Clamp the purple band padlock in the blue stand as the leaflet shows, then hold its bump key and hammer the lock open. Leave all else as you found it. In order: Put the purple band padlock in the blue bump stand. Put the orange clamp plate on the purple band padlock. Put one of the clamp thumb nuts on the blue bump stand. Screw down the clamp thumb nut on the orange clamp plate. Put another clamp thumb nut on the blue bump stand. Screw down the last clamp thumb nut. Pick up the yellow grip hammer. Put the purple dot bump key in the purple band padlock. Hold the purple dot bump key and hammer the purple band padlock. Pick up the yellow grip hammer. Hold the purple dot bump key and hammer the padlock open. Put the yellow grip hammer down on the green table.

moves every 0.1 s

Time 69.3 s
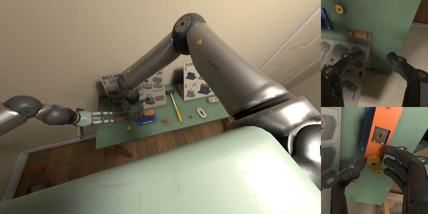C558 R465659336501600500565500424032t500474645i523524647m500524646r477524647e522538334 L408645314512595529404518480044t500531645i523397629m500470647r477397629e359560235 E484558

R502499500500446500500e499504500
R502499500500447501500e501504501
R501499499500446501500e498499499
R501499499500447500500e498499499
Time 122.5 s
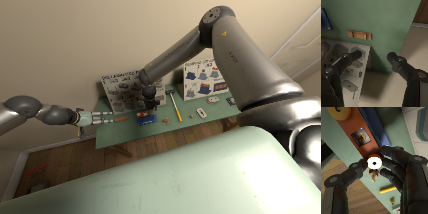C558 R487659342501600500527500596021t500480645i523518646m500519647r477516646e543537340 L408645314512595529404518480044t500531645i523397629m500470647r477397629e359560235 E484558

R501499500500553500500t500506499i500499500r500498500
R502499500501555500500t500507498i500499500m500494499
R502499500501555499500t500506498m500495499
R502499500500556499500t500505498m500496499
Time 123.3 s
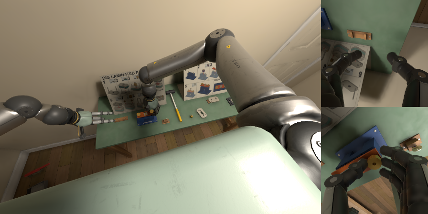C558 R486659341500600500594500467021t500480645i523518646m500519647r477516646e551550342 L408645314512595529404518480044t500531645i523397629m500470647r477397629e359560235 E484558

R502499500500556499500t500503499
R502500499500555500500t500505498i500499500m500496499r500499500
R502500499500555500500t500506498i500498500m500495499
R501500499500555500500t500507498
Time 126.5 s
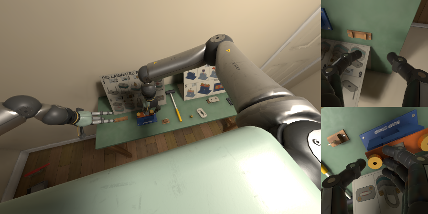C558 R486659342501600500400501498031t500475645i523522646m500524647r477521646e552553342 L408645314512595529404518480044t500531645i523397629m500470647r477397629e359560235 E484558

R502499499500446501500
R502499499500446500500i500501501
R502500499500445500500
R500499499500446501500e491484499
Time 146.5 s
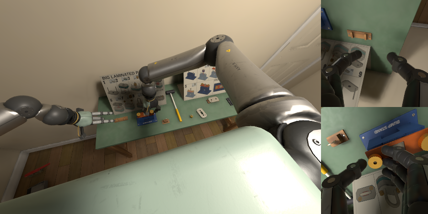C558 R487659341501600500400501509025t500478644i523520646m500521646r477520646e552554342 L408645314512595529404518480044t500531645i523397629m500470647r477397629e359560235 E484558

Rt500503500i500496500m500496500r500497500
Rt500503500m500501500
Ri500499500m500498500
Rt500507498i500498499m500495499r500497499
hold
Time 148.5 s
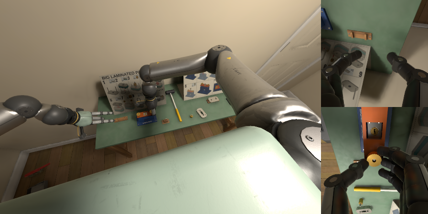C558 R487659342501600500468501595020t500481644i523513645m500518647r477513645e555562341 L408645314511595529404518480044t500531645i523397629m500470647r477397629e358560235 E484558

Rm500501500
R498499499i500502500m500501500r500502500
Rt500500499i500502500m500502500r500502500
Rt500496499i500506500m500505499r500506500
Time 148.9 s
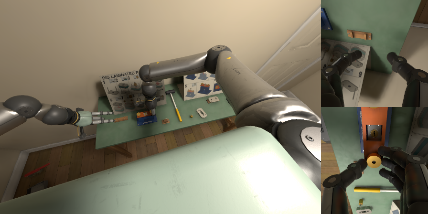C558 R487659342500600500468500595024t500478644i523515645m500520646r477515645e555562341 L408645314512595529404518480044t500531645i523397629m500470647r477397629e359560235 E484558

Rt500494500i500508501m500506500r500508501
Rt500494500i500508501m500504500r500508501
Rt500497501
R502493499i500503501r500503501e498492501
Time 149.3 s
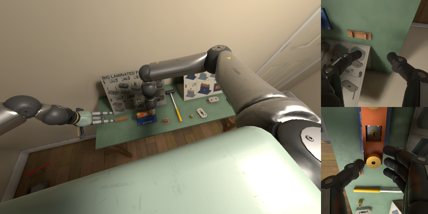C558 R487659341500600500467500595034t500473645i523523646m500524646r477523646e555562341 L408645314512595529404518480044t500531645i523397629m500470647r477397629e359560235 E484558

R503483499500499500500e497478503
R510478501501492500500t500501500r500501500e505474503
R522479503501481500500i500501500r500501500
R536486507500471501500
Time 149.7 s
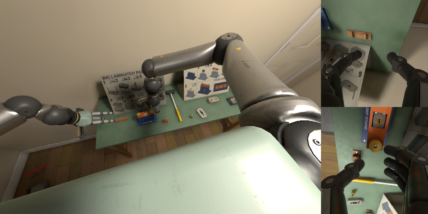C558 R493651343500600501449499586033t500473645i523525647m500524646r477525646e560553342 L408645314512595529404518480044t500531645i523397629m500470647r477397629e359560235 E484558

R546498509500463501500
R551507511501459500500e540491495
R552513511502457499500
R551516510502457499500
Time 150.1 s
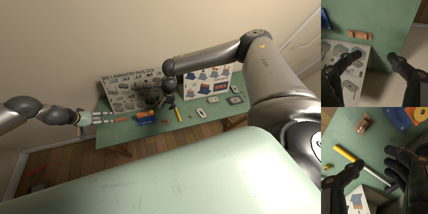C558 R514655348500600502409499541033t500473645i523525647m500524646r477525647e577549339 L408645314512595529404518480044t500531645i523397629m500470647r477397629e358560235 E484558

R549516509502458499500
R547516508502461499500
R543516507502465499500
R532519505501473499500
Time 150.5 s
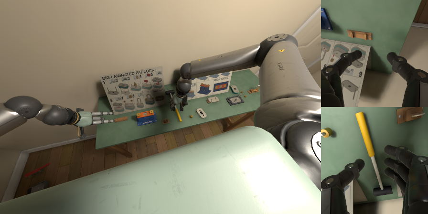C558 R533662352500600504401500487033t500473645i523525647m500524646r477525647e593550334 L408645314512595529404518480044t500531645i523397629m500470647r477397629e358560235 E484558

R518523504501485500500
R508524502501493500500
R502520501
R500513500
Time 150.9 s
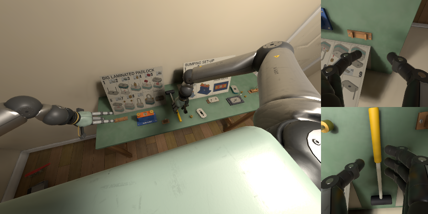C558 R536672353499600505403500477033t500473645i523525647m500524646r477525647e595555333 L408645314511595529404518480044t500531645i523397629m500470647r477397629e358560235 E484558

R500506499
hold
hold
hold
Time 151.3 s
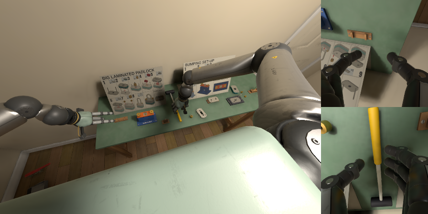C558 R536673353499600505403500477033t500473645i523525647m500524646r477525647e594556333 L408645314511595529404518480044t500531645i523397629m500470647r477397629e358560235 E484558

R499507497500499500500t500503500i500496500m500497500r500497500
R498515495i500498500m500499500r500499500
R498518496500499500500t500509498i500496499m500496499r500496499
R499516498t500502500i500499500m500499500r500498500
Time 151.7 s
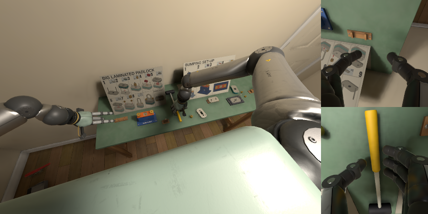C558 R535679352499600505403500476026t500478644i523522646m500522646r477522646e592559334 L408645314511595529404518480044t500531645i523397629m500470647r477397629e358560235 E484558

R500513498t500504499i500497500m500498500r500497500
R501509499t500498501i500500501m500501501r500500501
R501505500m500500501
hold
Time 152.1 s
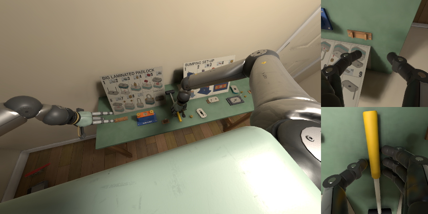C558 R535683352499600505403500476026t500478645i523521647m500522647r477522647e591562334 L408645314511595529404518480044t500531645i523397629m500470647r477397629e358560235 E484558

Ri500501500
hold
Rt500502500i500498500m500498500r500497500 Lt500499500m500502500
Rt500505500i500496500m500494500r500494500 Lt500495500m500505500
Lt500492500m500509500
R501500499t500505500i500496500m500494499r500494499 Lt500489500m500510500
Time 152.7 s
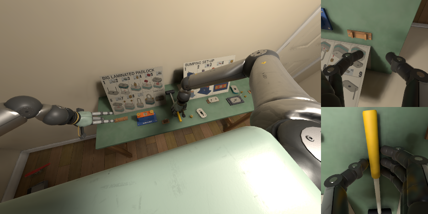C558 R535683352499600505403500476019t500480645i523519646m500518647r477518647e591562334 L408645315512595529404518480036t500528645i523397629m500474647r477397629e358560235 E484558

Rt500505500i500496500m500494499r500494499 Lt500494499i500501501m500509498r500501501
Rt500505500i500496500m500494500r500494500 Lt500499500i500499500m500501500r500500501
Rt500500499i500496500m500501500r500499500 Lt500499500m500501500
Rt500499499i500496500m500501499r500500499 Lt500497499i500501501m500504499
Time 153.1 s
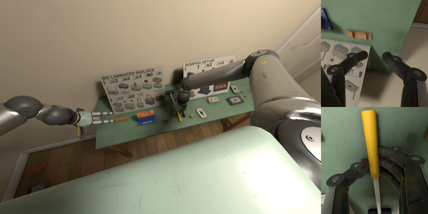C558 R535683352499600505403500476015t500482645i523515646m500515647r477515648e591562334 L408645314512595529404518480024t500523645i523397629m500480646r477397629e358560235 E484558

Rt500503499i500501500m500497499r500497499 Lt500489497i500504503m500517494r500503503
Rt500512496i500497499m500493498r500493498 Lt500498501i500500499m500500501r500499499
Rt500520492i500493497m500489496r500489496 Lt500498500i500498499m500502500
Rt500525489i500489496m500486495r500486495 Lt500503502m500492503
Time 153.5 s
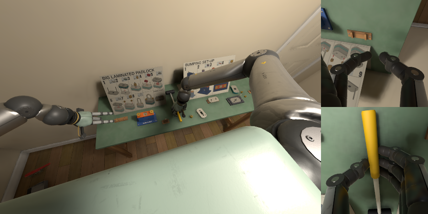C558 R535683352499600505403500476013t500484645i523515646m500514647r477514647e591562334 L408645314512595529404518480013t500518644i523401633m500487645r477399630e358560235 E484558

R501498499t500523489i500489496 L503499499500499500500t500502501i500496496
R501488499 L512500501498495498500
R501477499r500486494 L524502503497490496500
R502470498499500504500e513482496 L537503505496485494500
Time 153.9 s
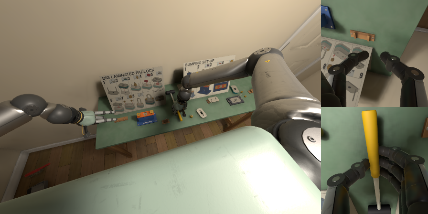C558 R536678351499600505403500476012t500484645i523514646m500514647r477514647e593559333 L413646315512595528406520472019t500519645i523398629m500482646r477398629e359562239 E484558

R504467496497501508500 L547504506494481493500
R507474493495501512500 L556505507493478491500
R509485490494501515500 L561505508493475491500e524514551
R509489488493501518500 L565505508492473490500
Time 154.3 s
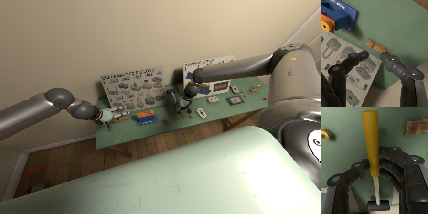C558 R537667349483599498404483478012t500484645i523514646m500514647r477514647e607554326 L436648318516596523423527441019t500519645i523397629m500482646r477398629e367568258 E484558

R508490487494500519500 L565505508493473491500e533511551
R507490487494500518500m500485494r500486495 L564506506493473491500e537507549
R506489487495500518500 L562504506493473491500e540508544
R506489486495500518500 L562505507492473491500e545504543
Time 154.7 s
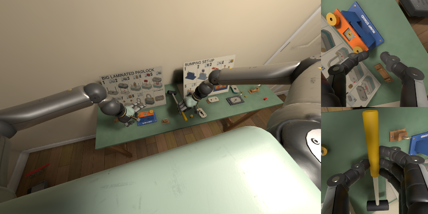C558 R539663343457589488413455481012t500484645i523514646m500514647r477513647e620554313 L464650322520596519457526413019t500519645i523397629m500482646r477398629e383572280 E484558

R506489485495499518500 L562506506492473492500e547504539
R506489485496499519500 L562506506493472493500
R506490484496500519500 L560507506493471493500
R506489484496500518500 L553509506493473494500
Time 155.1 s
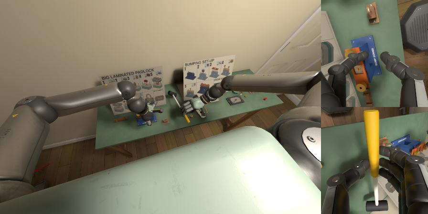C558 R542659336434573482428432485012t500484645i523514646m500514647r477513647e628556303 L491654325523596517499518402019t500519645i523397629m500482646r477398629e404577294 E484558

R506488483496499518500 L545511506494477496500
R506488482496499519500 L532517505496484498500
R506488483496499519500 L519522504498491498500
R506488483496498518500 L510521503
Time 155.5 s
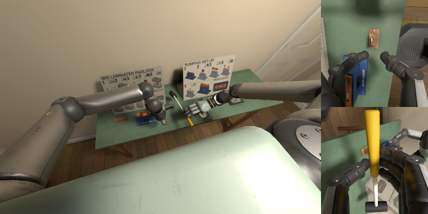C558 R544653329417551476450414490012t500484645i523515646m500514647r477513647e631557297 L506661328522596516525510404019t500519645i523397629m500482646r477398629e419583298 E484558

R505488483497498518500 L505516502
R505488483497499517500 L501509500
R506489485497499515500 L500503499500500500500
R506491487498498512500r500488495
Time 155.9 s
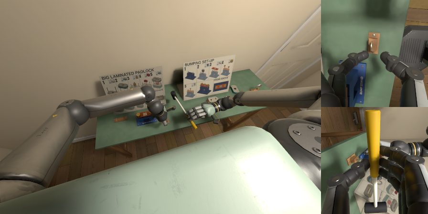C558 R547648323408528472473404494012t500484645i523515646m500514647r477513647e632559295 L508666329523596516526510404019t500519645i523397629m500482646r477398629e421586297 E484558

R504492489499498510500
R502493491499499508500
R502495493499499507500
R501497495
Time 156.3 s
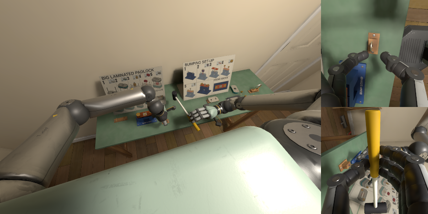C558 R548645319406516470485401496012t500484645i523515646m500514647r477513647e632561295 L508666329523596516526510404019t500519645i523397629m500482646r477398629e421586297 E484558

hold
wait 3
Ri500488495m500484493r500489495
R498499498 L497499498
hold
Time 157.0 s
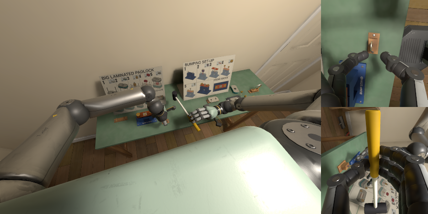C558 R548645319406515469486401496012t500484645i523515646m500514647r477513647e632561295 L507666329523596516526510404019t500519645i523397629m500482646r477398629e421586297 E484558

hold
R499498499
hold
L500501499t500498500m500501500
L501506502t500499500
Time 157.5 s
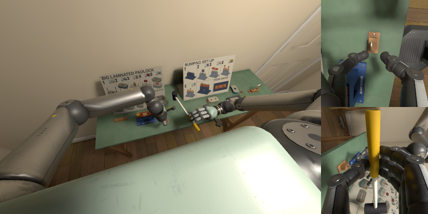C558 R548645319406515469486401496012t500484645i523515646m500514647r477513647e632561295 L507666329523596516526510404019t500519645i523397629m500482646r477398629e421586297 E484558

L502512505t500494498i500502502m500508497r500502501
L502514504500499500500t500499500i500500501m500501500r500500499
L502513502t500499500m500501500r500499499
L503511501t500494498i500503503m500508497r500501502
